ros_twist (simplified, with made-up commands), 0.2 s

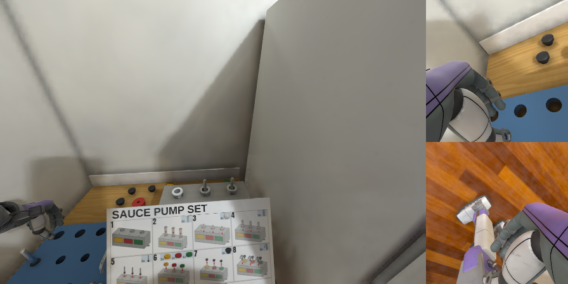R -28 -214 491, 75 43 -50, -60 12 -79, 30, tips 15 25 124, 21 69 125, 4 69 126, -12 70 122. L 341 543 925, 0 0 -100, -78 -62 0, 26, tips 15 -26 124, 24 -67 126, 6 -67 125, -10 -40 66. Base. Camera 173 18 1354, 88 17 -45, 20 -98 0

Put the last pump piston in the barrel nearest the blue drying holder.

right_twist: {linear: {x: 0.000, y: 0.000, z: 0.000}, angular: {x: 0.00, y: 0.00, z: 0.00}}
right_gripper: {position: 0.030}
right_thumb: {thumb_x: 0.000, thumb_y: 0.000, thumb_z: 0.000}
right_index: {index_x: 0.000, index_y: 0.000, index_z: 0.000}
right_middle: {middle_x: 0.000, middle_y: 0.000, middle_z: 0.000}
right_ring: {ring_x: 0.000, ring_y: 0.000, ring_z: 0.000}
left_twist: {linear: {x: -0.109, y: 0.177, z: -0.081}, angular: {x: -0.02, y: 0.01, z: 0.27}}
left_gripper: {position: 0.026}
left_thumb: {thumb_x: 0.000, thumb_y: 0.000, thumb_z: 0.000}
left_index: {index_x: 0.000, index_y: 0.000, index_z: 0.000}
left_middle: {middle_x: 0.000, middle_y: 0.000, middle_z: 0.000}
left_ring: {ring_x: 0.000, ring_y: 0.000, ring_z: 0.000}
cmd_vel: {linear: {x: 0.000, y: 0.000}, angular: {z: 0.00}}
